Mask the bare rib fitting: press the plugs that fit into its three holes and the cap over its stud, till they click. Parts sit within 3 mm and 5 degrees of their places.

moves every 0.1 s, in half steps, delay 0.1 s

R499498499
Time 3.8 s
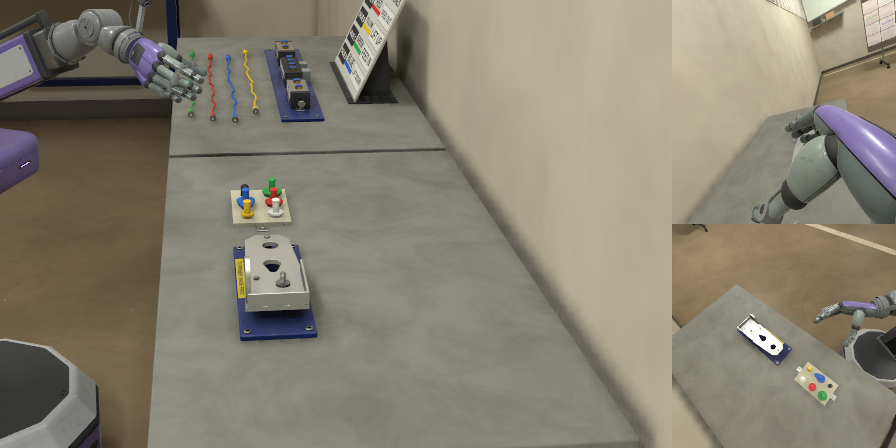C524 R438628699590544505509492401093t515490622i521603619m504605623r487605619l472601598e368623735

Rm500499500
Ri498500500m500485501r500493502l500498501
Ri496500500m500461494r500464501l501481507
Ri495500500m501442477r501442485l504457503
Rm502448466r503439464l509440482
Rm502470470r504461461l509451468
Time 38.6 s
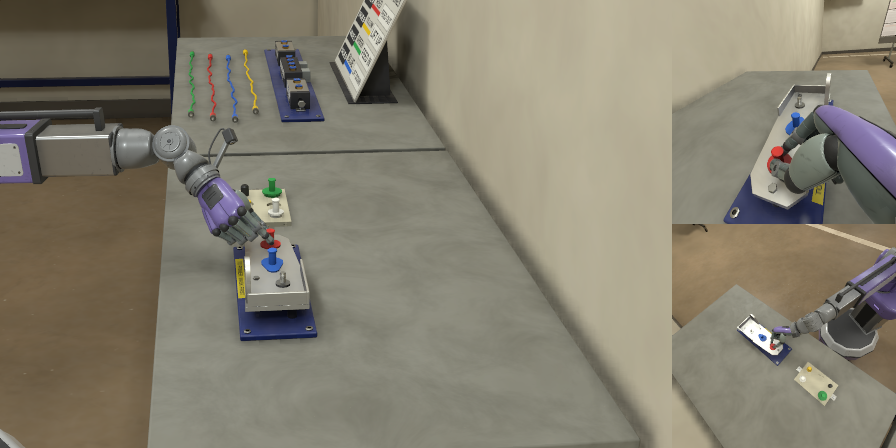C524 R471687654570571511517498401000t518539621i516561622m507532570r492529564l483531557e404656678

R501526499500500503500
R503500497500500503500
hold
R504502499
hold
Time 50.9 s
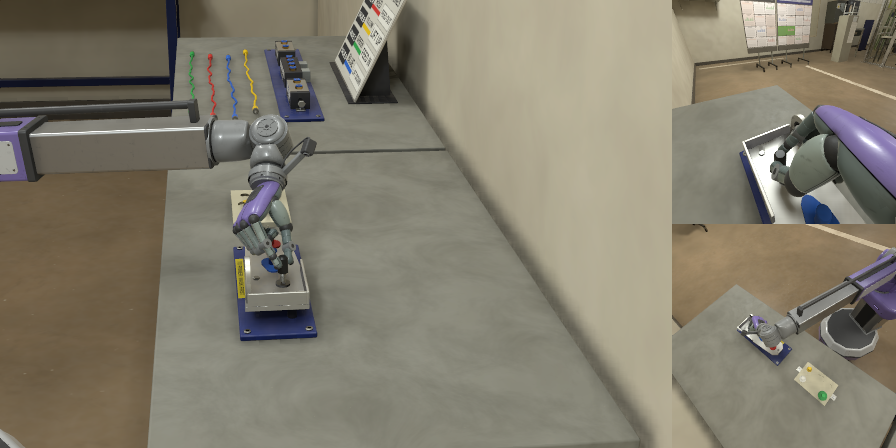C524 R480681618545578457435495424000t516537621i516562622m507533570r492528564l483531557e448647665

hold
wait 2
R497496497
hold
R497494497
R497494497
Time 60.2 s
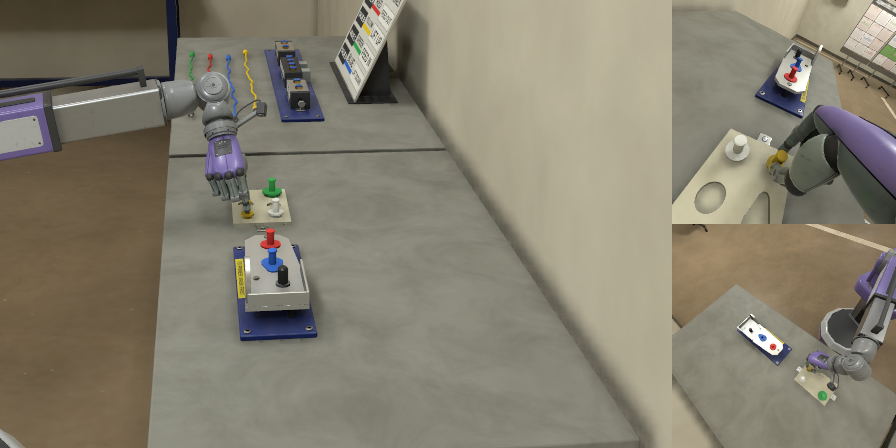C524 R458693704526597500505499400000t515535622i516563622m506536587r491531578l482532570e415648725

Rt500505500i500498500
Rt500500499i501496500
Rt500503498
Rt501512495i501490498m501499497r500499497l501500498
Rt502521491i502484495m501498496r501499496l502499496
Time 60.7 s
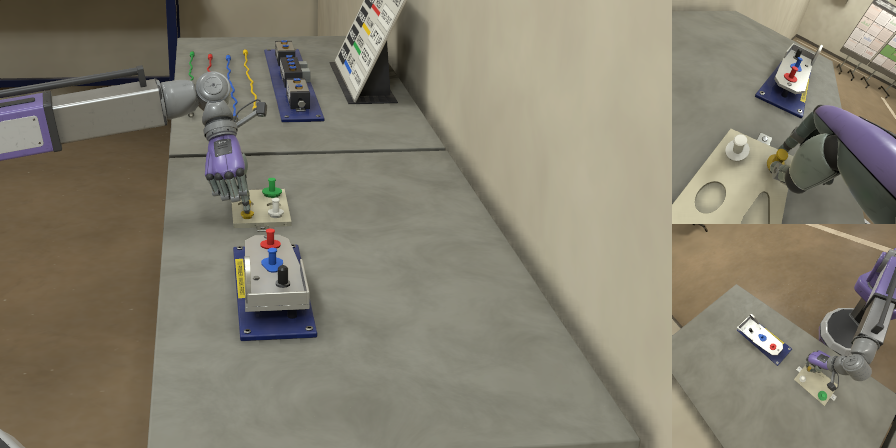C524 R458692704526597500505499400000t515537622i516563622m506536587r491531578l482532570e415648725

Rt503523490i503481494m500498496
R499488499t503523490i503481494m500498496r500499496l502499496
R499468499m500498496r500499496l501499496
R497448489503502494500m500498496r500499496
R496438470507506487500m500498496r500499496l501499496
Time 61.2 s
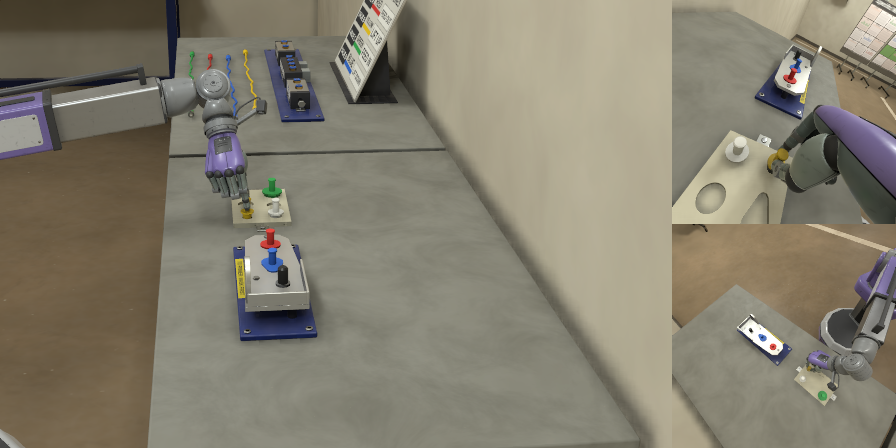C524 R458690704525597500505499400000t515540622i516562622m506535583r492530574l483531564e416646725

R493446448513510479500m500498496r500499496l501500496
R490466431515512473500
R488486424517512469500m501499496r500499496l500500498
R488496421517514466500
R489498419518514464500t504521490m501499496r500500496l500501498
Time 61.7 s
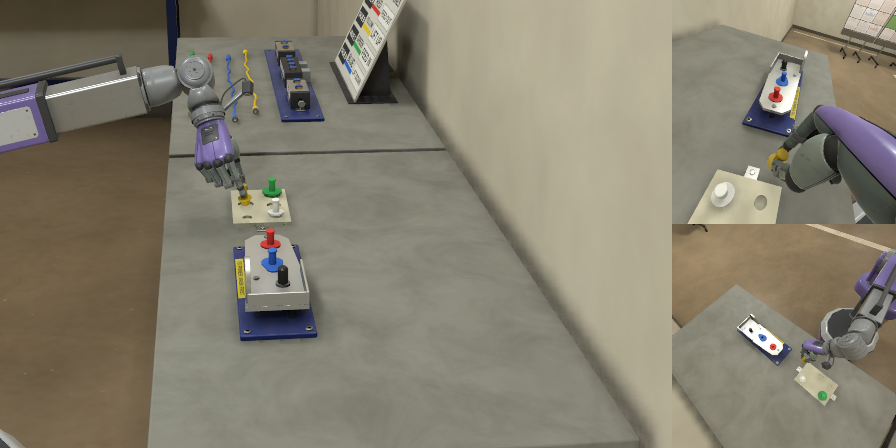C524 R457680692543590508498509400000t515540622i516562622m506534581r492529569l484530559e408639712

R489498419520514466500m500499496r500500496
R489496419520514466500
R488498421520514466500m500499496r500500497
R488498421518514464500m500499496
R488500421518514467500
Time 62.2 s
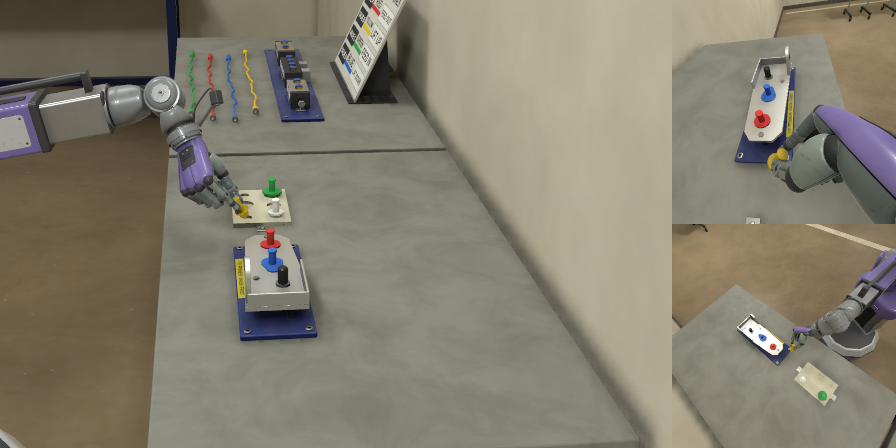C524 R456679673568572514492527404000t515540622i516562622m507533577r492528565l483531556e396643692

R491500421518516467500m500499496
R491500421518516467500
R491498421517514466500m500500496
R489498422517514466500
R491500424520514466500
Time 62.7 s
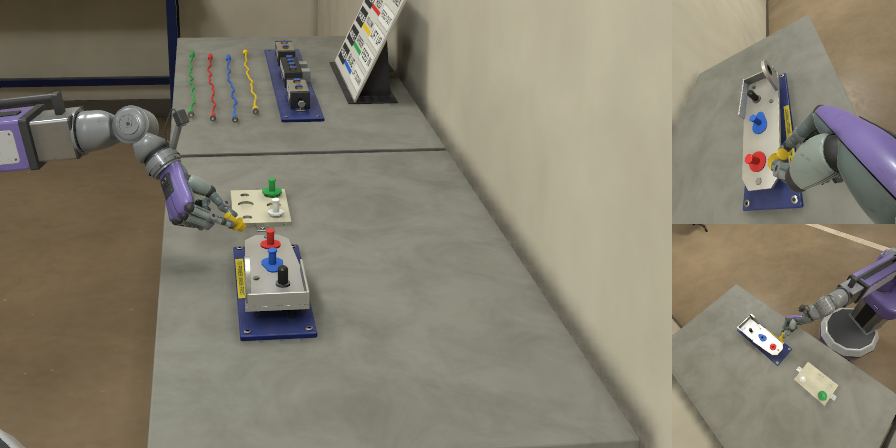C524 R455679654587547514490545411000t515540622i516562622m507532571r492528564l483531556e387649675

R491500424520514466500
R492500422518514467500
R492500422518516467500
R492500422520516466500
R491502424520514466500
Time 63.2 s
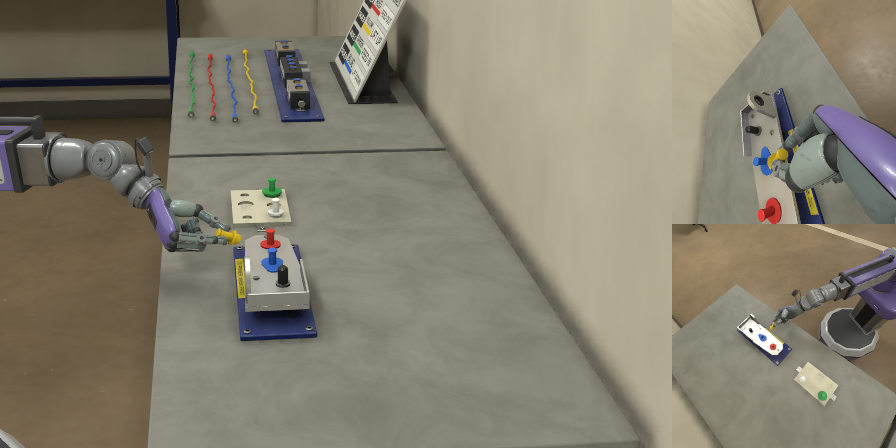C524 R453678635598519509495560420000t515540622i516562622m507533570r492528564l483531556e381656661

R492500422517514466500
R494500424517514466500
R498504428517514469500
R504508431515512476500
R509512439510508484500
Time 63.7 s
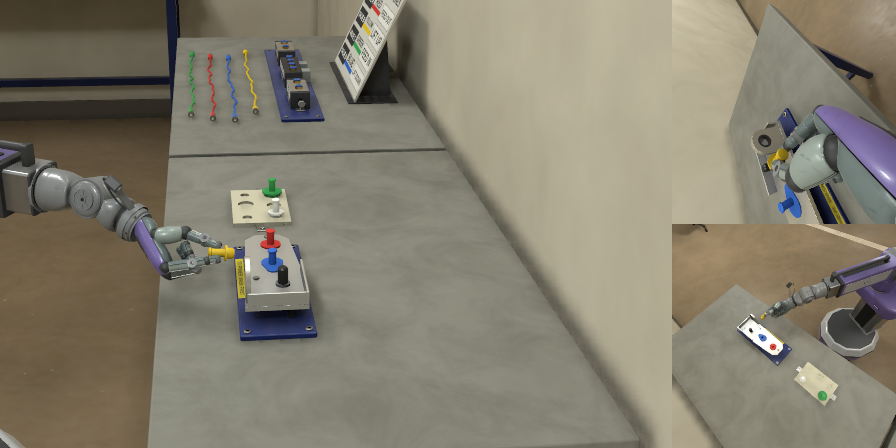C524 R452677616599489498506572431000t515540622i516562622m507533570r492528564l483531556e378665648

R512514453
R511512474
R506506489
hold
hold
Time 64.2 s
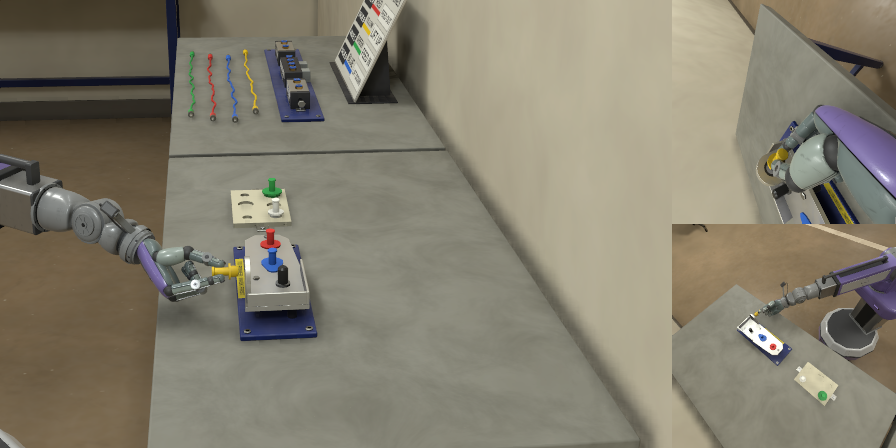C524 R455680606598483494509574433000t515540622i516562622m507533570r492528564l483531556e381669641

hold
R500500500500500497500
R504500501500500494500
R507500501501502496500
R510498501
R510498501
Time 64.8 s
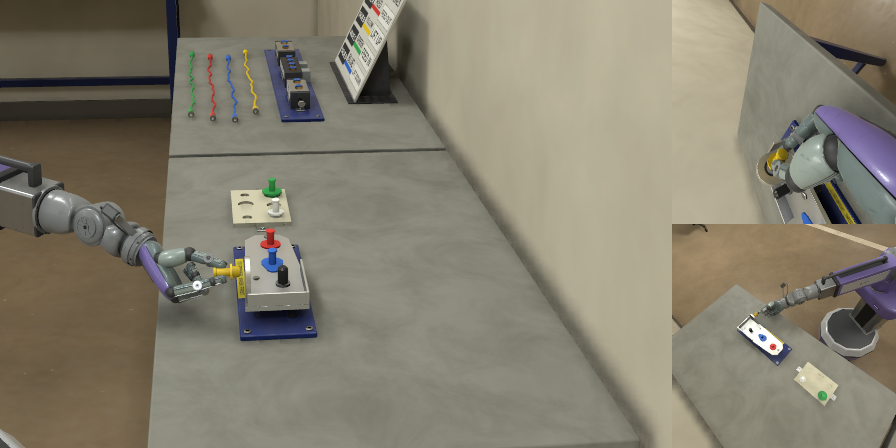C524 R456680606598481493510574434000t515540622i516562622m507533570r492528564l483531556e382670641

R510498501
R510498501
R513498501t505521490
R513498501
R514498503
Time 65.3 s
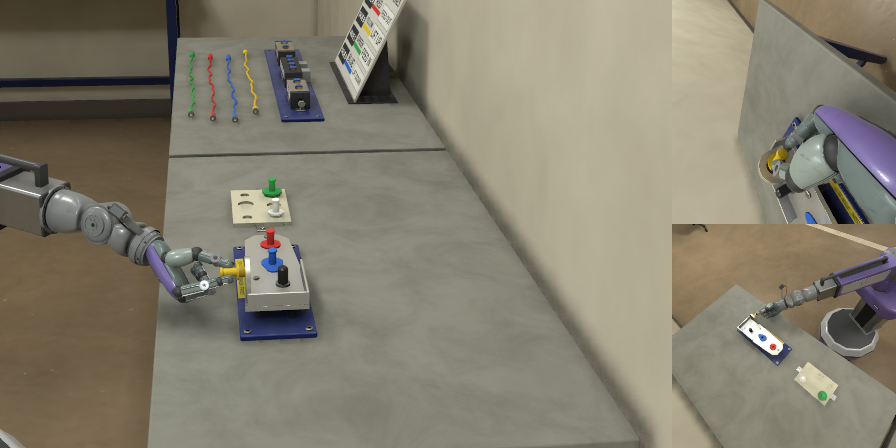C524 R459680606598481493510574434000t515540622i516562622m507533570r492528564l483531556e385670641

R514498503
R517498503
R520498503
R521500504
R524500504t501520491i503480494
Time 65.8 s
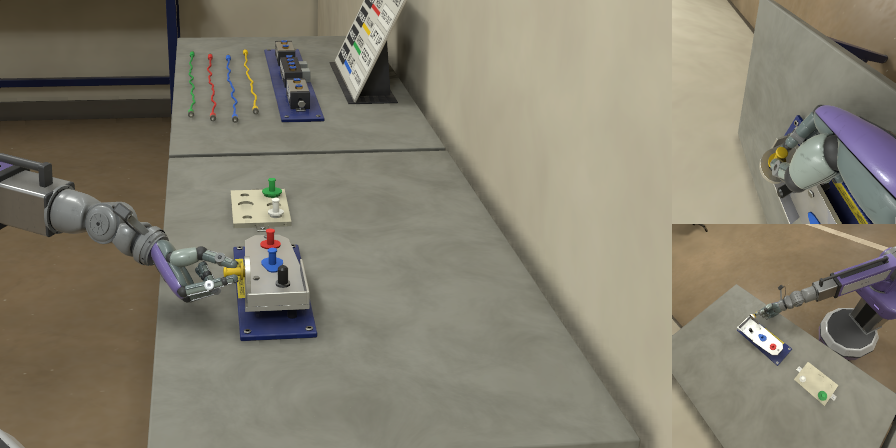C524 R460680606598481492510574434000t517540621i516562622m507533570r492528564l483531556e387670641

R527500504
R531500503
R533500501
R503502500
R501500499
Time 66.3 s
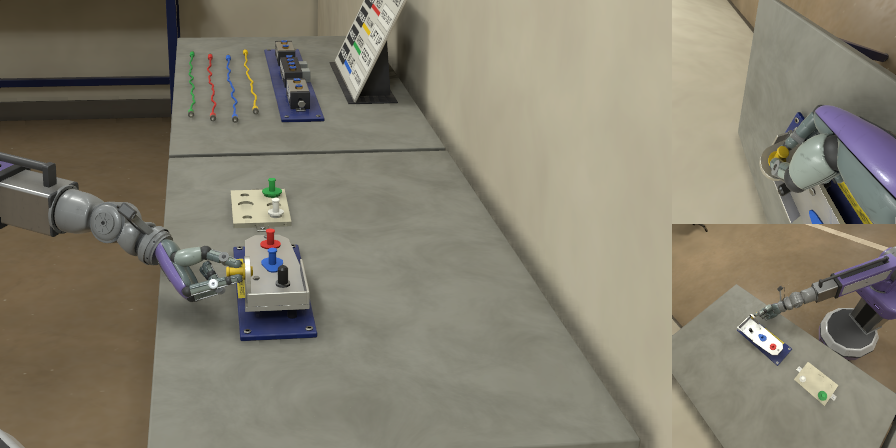C524 R462680607598481492510574434000t518541621i516562622m507533570r492528564l483531556e388671642

hold
hold
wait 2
R501496499
R497496497
R496496496
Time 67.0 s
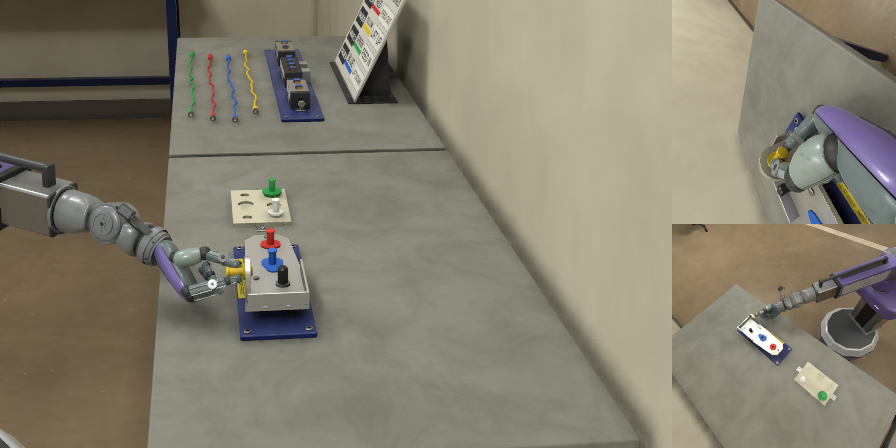C524 R462681607598481493510574434000t517540622i516562622m507533570r492528564l483531556e387671642

hold
R496498499
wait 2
Rt501511496i502490498r500500499
Rt500501500i500501500r500501500l500501500
Rt500499500r499500500l500500499
Rr500500499l500499500
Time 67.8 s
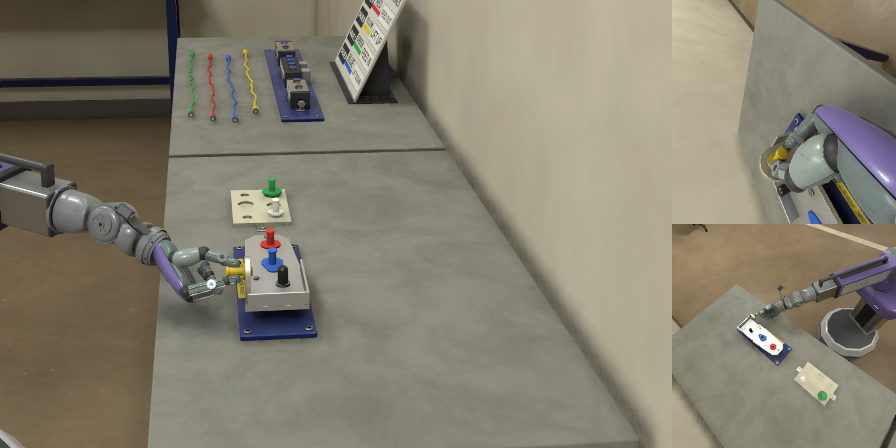C524 R461681607598481493510574434000t517539622i516562622m507533570r492529565l483532556e387671641

R499498499t500500499i500501500r500499500l500499500
Rt500500499l500500501
Rt500495499i499505500m500500501r500500501
Rt499489500i499507501m500502505r500501505l500499505
Rt499490500i499505500m500501510r500501506l500500507
Rt499495500i500501500m500502512r500500506l500501510
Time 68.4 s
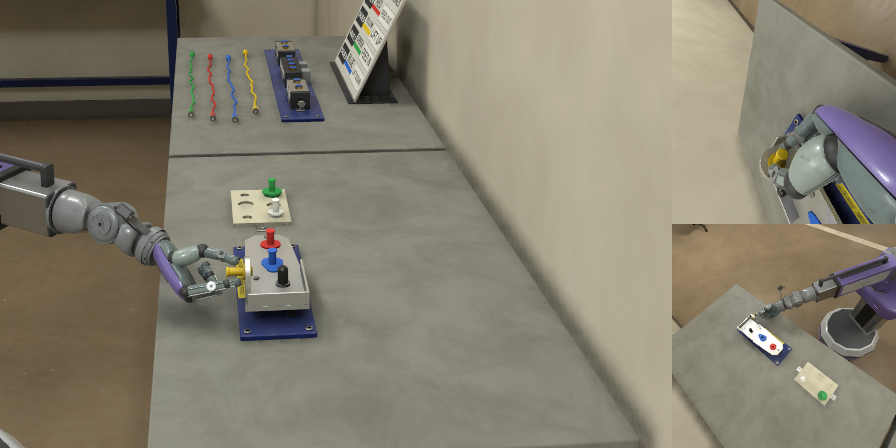C524 R461681606598481493510574434005t516530622i515568623m507534573r492529568l483530558e387670641

Rm500501507r499502507l500501506
Ri500499500l500500502
R490496499i500499500m499501503r499502504l500500502
R476494496m499501504l500501502
R460482497499500501500r500501502l499501505
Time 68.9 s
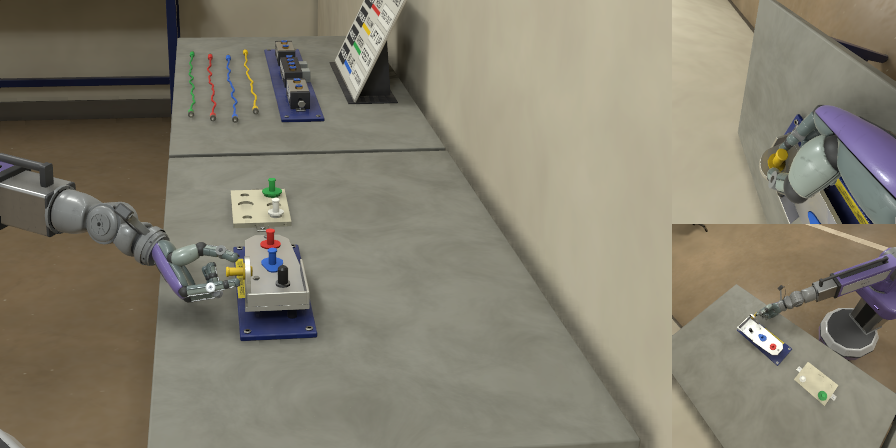C524 R460680606598481493510574434009t515528621i515568623m506535583r491531576l483531566e386670641

R453466502500502506500m500501503
R459444507499506513500t500495500i500504500
R473426513499510518500t500492500i500508500
R486420517499512521500t500489500i500511500
R492426517499510518500t500489500i500511500
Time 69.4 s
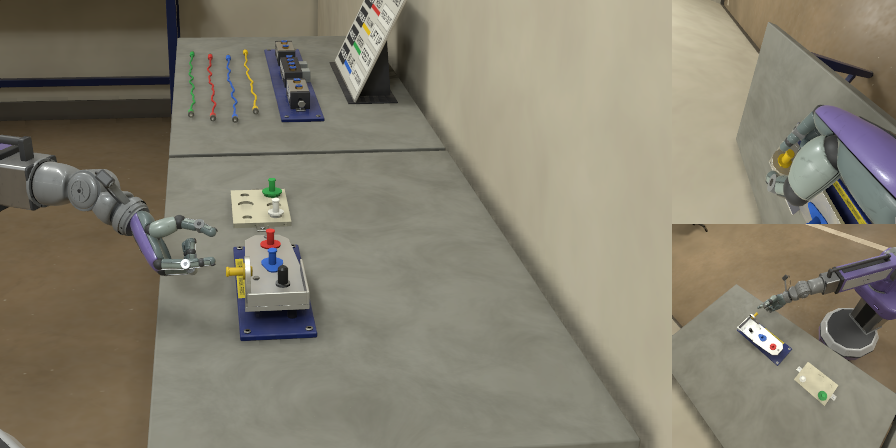C524 R451669608599490489500574433017t515522622i515573623m506536587r491532578l482532570e379660644

R493438513499508516500t500489501i500510500
R496454510499506510500
R497472506499504507500t500496500
R499486501
hold
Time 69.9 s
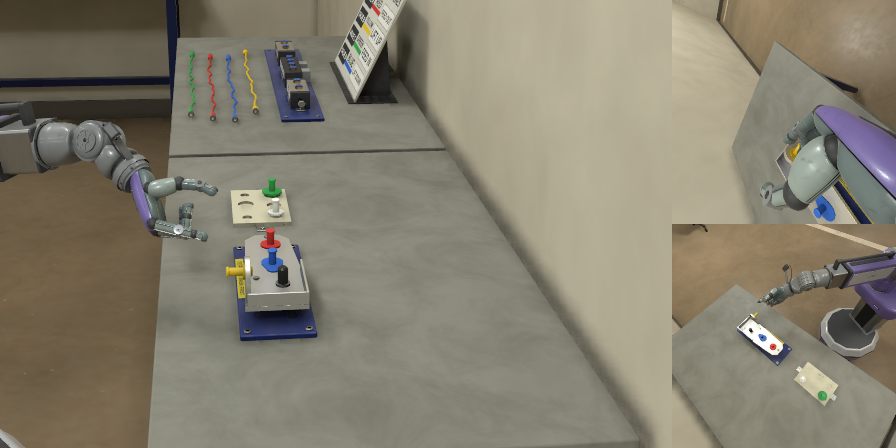C524 R450658610599501483488573433035t515510622i515585623m506536587r491532578l482532570e381645649

hold
hold
hold
hold
hold
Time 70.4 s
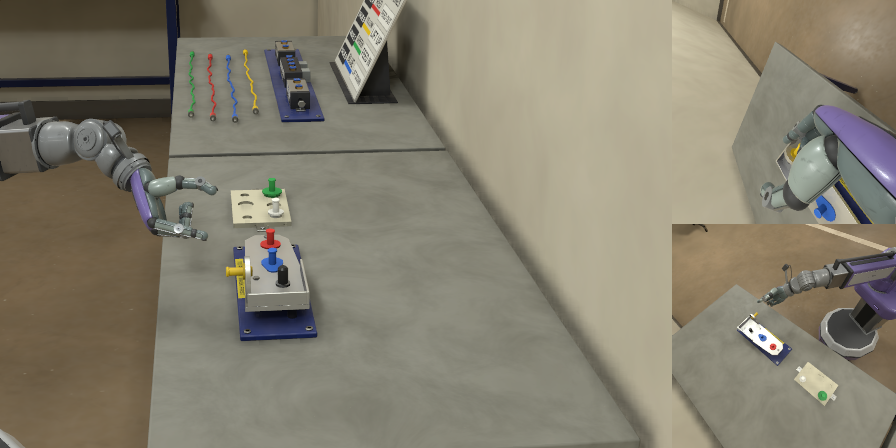C524 R450658610599501483488573433035t515510622i515585623m506536587r491532578l482532570e382644649

hold
hold
hold
hold
hold
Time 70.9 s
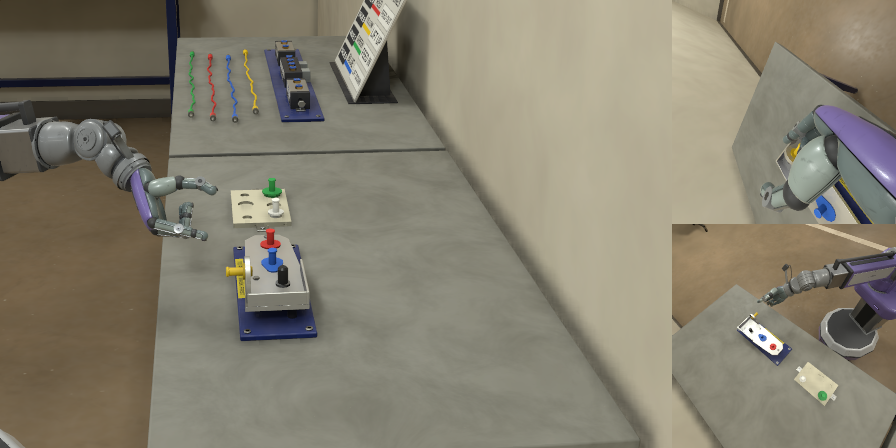C524 R450658610599501483488573433035t515510622i515585623m506536587r491532578l482532570e382644649

done
